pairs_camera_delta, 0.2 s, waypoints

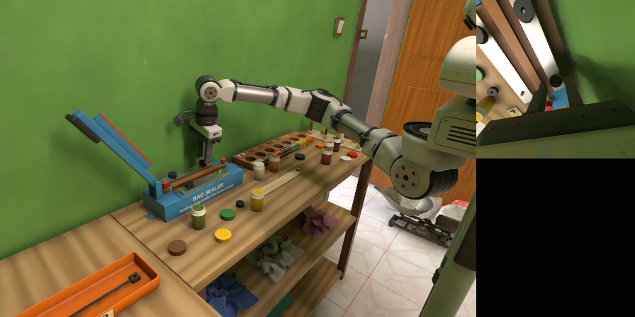R -111 -6 940, -12 85 51, -61 -47 64, 34. Base. Camera 495, 4 -91 -42

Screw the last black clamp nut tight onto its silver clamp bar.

position x=+22 y=-1 z=-27 rotation rx=+0.8 ry=-13.0 rz=-8.8
